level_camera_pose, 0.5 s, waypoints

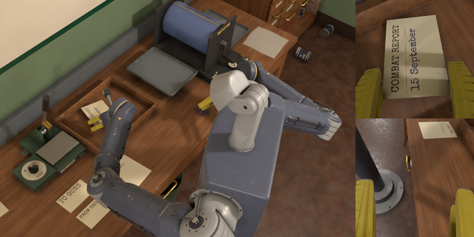R 248 1417 1245, -57 62 -54, -69 0 73, 110. L -183 1497 1278, -35 80 49, 83 2 56, 95. Camera 1537, 6 75 66, 100 -8 0
R562854561443562446431500573110 L454874569465580549583502556095

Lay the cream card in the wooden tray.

L454878569465580549583502556110
